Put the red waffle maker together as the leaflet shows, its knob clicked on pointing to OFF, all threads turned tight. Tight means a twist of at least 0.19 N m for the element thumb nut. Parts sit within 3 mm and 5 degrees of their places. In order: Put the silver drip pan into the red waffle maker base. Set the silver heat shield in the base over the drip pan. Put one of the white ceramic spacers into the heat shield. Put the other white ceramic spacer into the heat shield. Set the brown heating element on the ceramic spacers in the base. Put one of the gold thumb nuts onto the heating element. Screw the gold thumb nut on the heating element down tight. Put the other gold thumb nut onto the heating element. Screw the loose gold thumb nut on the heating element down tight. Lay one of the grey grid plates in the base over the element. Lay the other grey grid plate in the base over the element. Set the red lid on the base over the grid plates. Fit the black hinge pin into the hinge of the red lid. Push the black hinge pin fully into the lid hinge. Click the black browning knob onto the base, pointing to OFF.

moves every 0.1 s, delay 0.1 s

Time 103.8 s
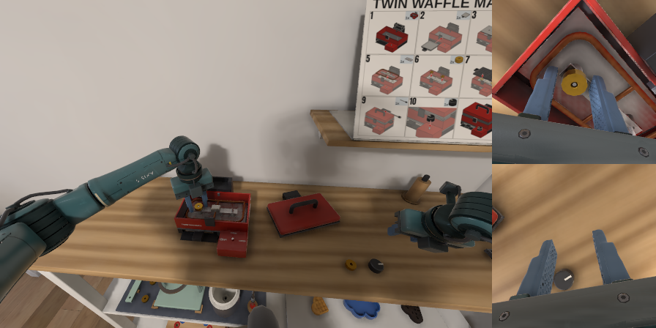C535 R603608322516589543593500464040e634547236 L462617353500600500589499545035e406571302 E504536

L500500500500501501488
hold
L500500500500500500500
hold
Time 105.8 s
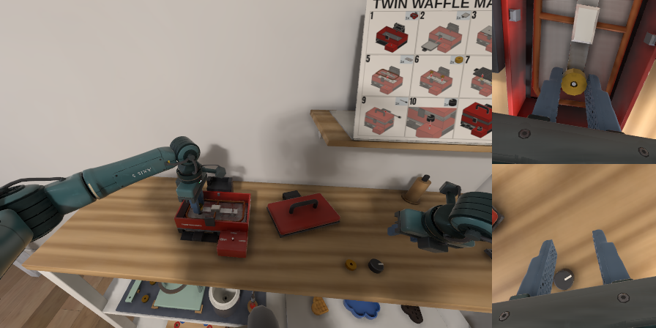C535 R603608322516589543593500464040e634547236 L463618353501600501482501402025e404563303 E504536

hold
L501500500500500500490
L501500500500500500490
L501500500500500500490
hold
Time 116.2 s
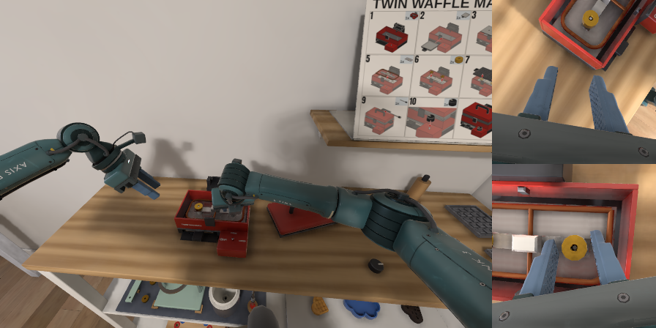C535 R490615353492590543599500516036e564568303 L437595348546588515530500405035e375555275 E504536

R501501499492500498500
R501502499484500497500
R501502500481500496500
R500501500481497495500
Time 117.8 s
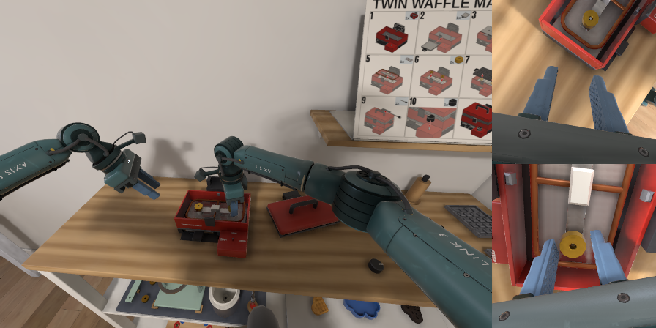C535 R490616351500600500467500594036e549558306 L437595348546588514530500405035e375555275 E504536

R500500500500452500500
R500500500500452499500
R500500500500452499500
R500500500500453500500
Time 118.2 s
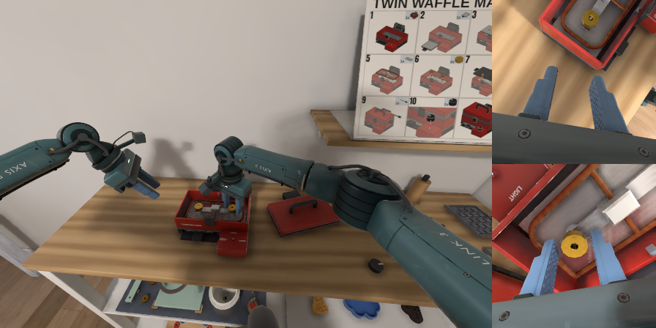C535 R490616352501600500412501548036e549557306 L437595348546588514530500405035e375555275 E504536

R501500500500453500500
R500500500500452500500
R499500500500452500500
R500500500500456500500
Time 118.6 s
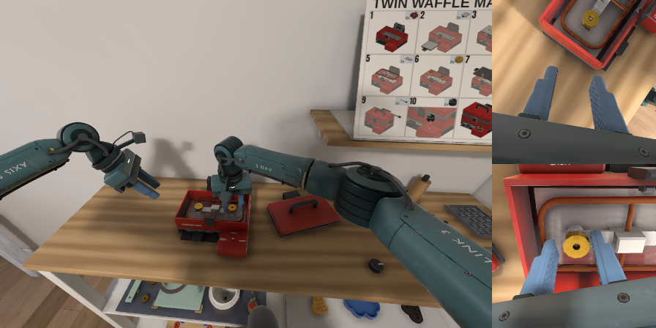C535 R490616351500600500402500478036e550556306 L437595348546588515530500405035e375555275 E504536

R500500500500472500500
hold
R500500500
hold
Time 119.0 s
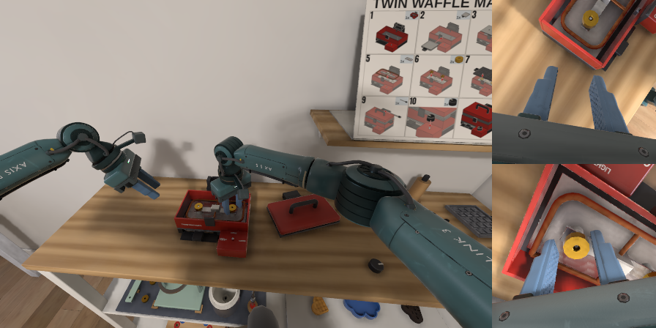C535 R490616352500600500420500440036e550555306 L437595348546588515530500405035e375555275 E504536

R500500500500500500487
hold
hold
hold
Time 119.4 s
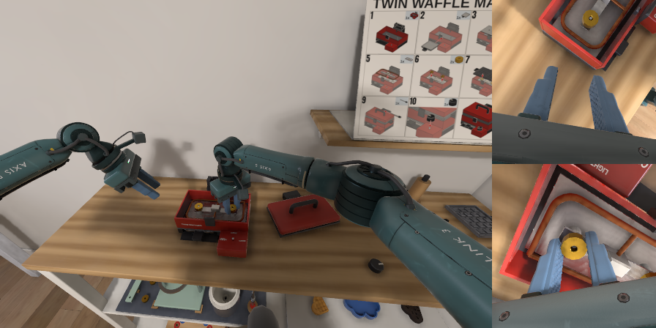C535 R490616351500600500421500439025e550555306 L437595349546588515530500405035e375555275 E504536

R502500501500504499500
R501500501500525499500
R501500501500547500500
R501500500500556500500
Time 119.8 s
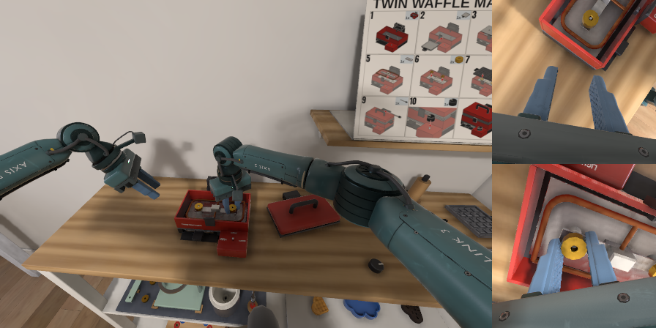C535 R490616351500600500408500461025e549555306 L437595348546588515530500405035e375555275 E504536

R501500500500558500500
R500500500500558500500e499506499
R500500500500558500500
R500499500500558500500
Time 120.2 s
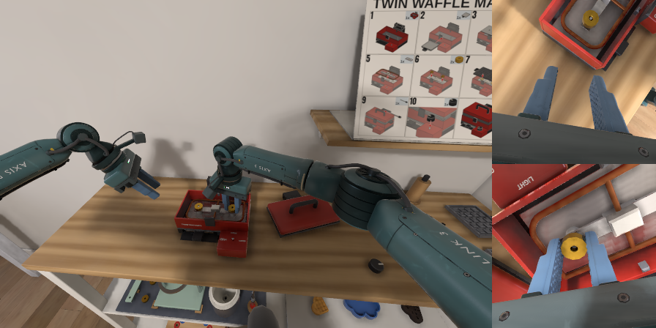C535 R490616351500600499411500545025e549557306 L437595348546588515530500405035e375555275 E504536

R500499500500558500500
R500499500500558500500
R500499500500558500500
R500499500500558500500
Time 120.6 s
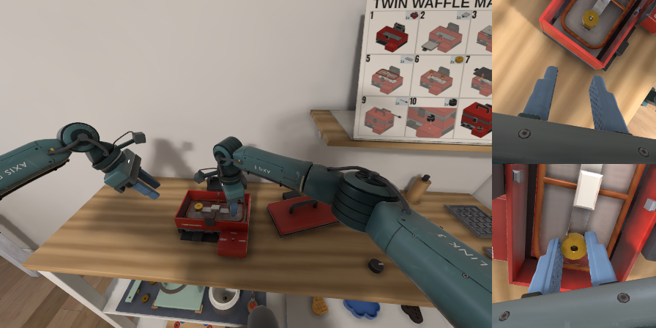C535 R490616351500600499478501598025e549558305 L437595348546588514530500405035e375555275 E504536

R500499500501557501500
R500499500501557501500e501507499
R500499500500558500500
R500499500500558500500
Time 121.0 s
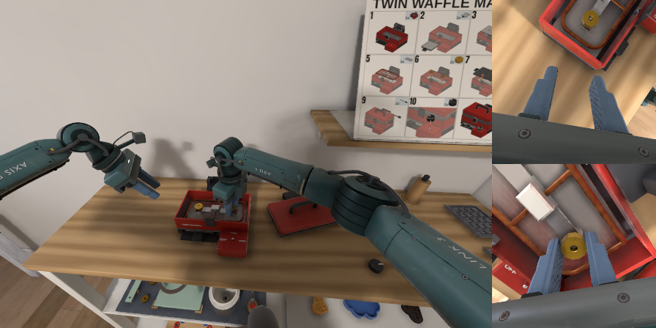C535 R490616351500600500560500580025e549560305 L437595348546588514530500405035e375555275 E504536

R500499500500558500500
R500499500500558501500
R500499500500558501500
R500499500500558500500
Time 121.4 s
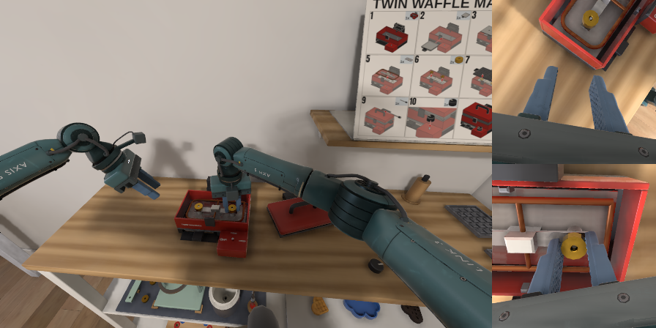C535 R490616351500600500600500504025e549562304 L437595348546588514530500405035e375555275 E504536

R500499500500558500500
R500499500500558501500e497508498
R500499500500557501500
R500499500500557500500
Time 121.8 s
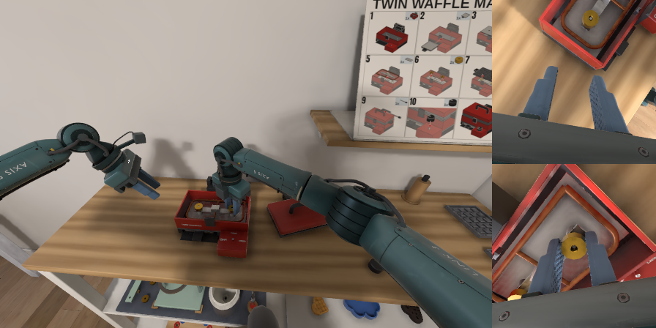C535 R490616351500600500567500426025e548565304 L437595348546588514530500405035e375555275 E504536

R500499500500558500500
R500499501500558500500
R500499501500554501500
R500499501501534501500
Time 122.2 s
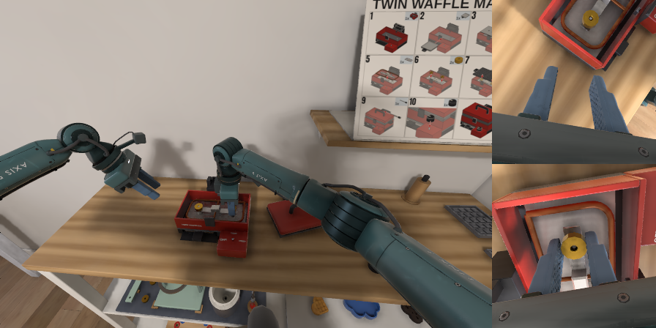C535 R490617351501600500487500401025e546567303 L437595348546588514530500405035e375555275 E504536

hold
hold
R500499501500500500500
hold
hold
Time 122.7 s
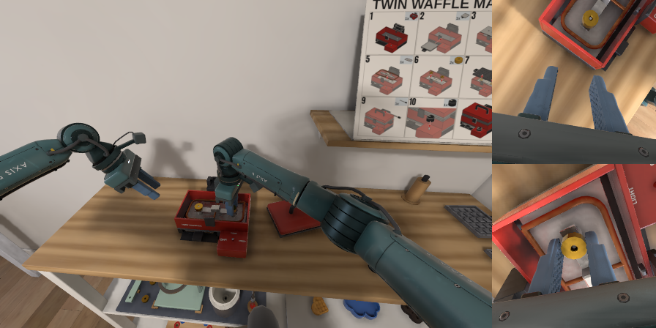C535 R490617351501600500468500405025e546568302 L437595348546588515530500405035e375555275 E504536

R500499501500499500510
hold
hold
hold
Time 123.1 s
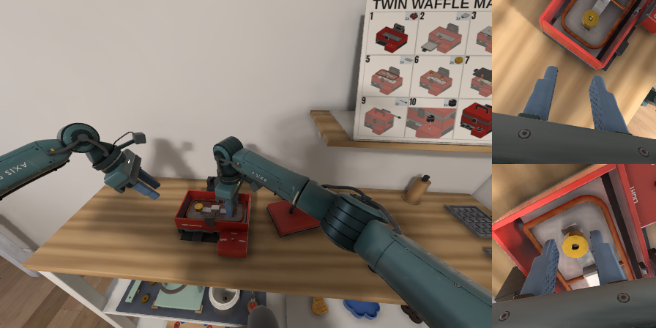C535 R490616351501600500468500405035e546568302 L437595348546588514530500405035e375555275 E504536

R500500499500496500500
R500500499500476500500
R500500500500454500500
R501501500500444500500
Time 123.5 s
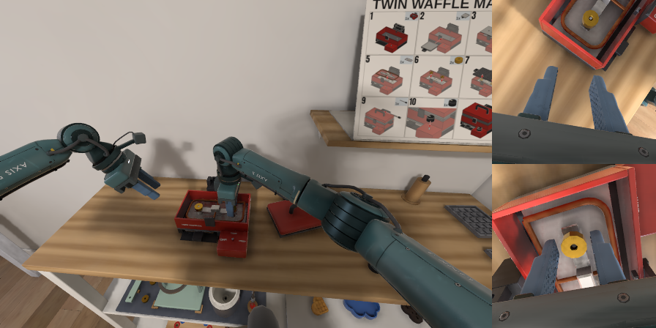C535 R490616351501600500493500400035e547568303 L437595348546588514530500405035e375555275 E504536

R501500500501442499500
R500500499500442499500
R499500499500442500500e501497502
R500500500500442500500
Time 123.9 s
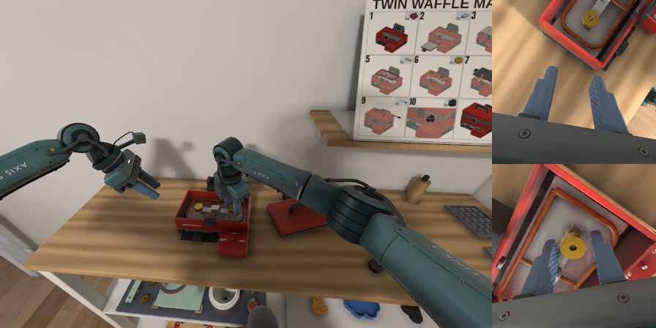C535 R490616351501600500572500431035e548565304 L437595348546588515530500405035e375555275 E504536

R501500500500443500500
R500500500500443500500
R500500500500442500500
R500500500500442499500
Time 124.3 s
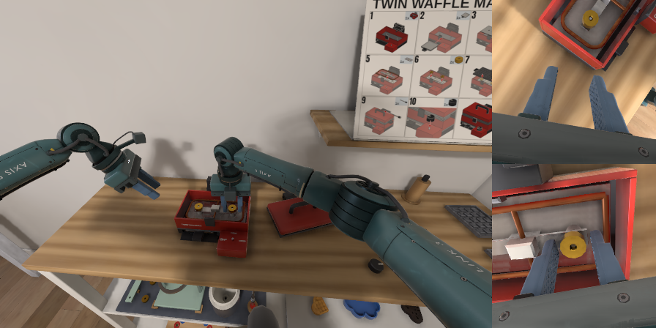C535 R490616351500600500599500511035e549563304 L437595348546588514530500405035e375555275 E504536

R500500500500442499500
R500500500500442500500
R500500500500443500500
R500500500500443500500
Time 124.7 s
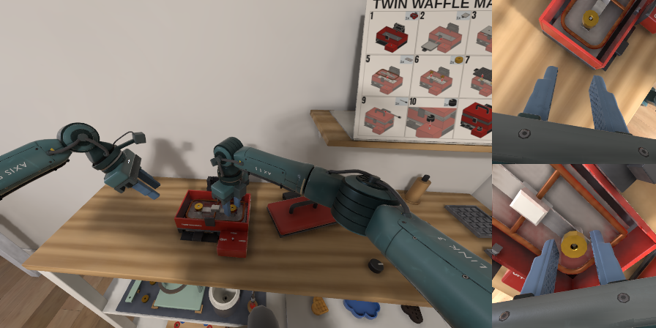C535 R490616351500600500555500583035e549560305 L437595348546588515530500405035e375555275 E504536

R500500500500442500500e501499500
R500500500500442500500
R500500500500442499500
R500500500500442499500
